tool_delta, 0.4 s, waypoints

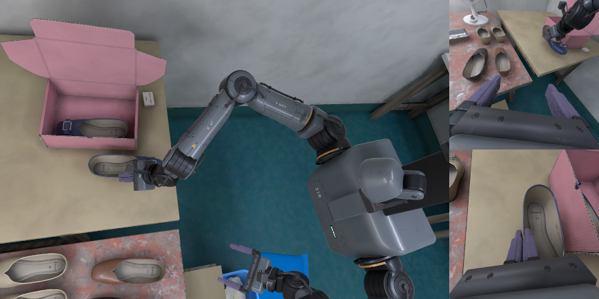R -61 1084 305, -66 74 9, -14 -24 96, 6. L 280 989 30, -78 54 31, 37 0 93, 94. Base. Camera 1173, 24 90 37, 97 -26 0

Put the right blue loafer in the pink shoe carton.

R551539454499500501494 L501500500 B500499500
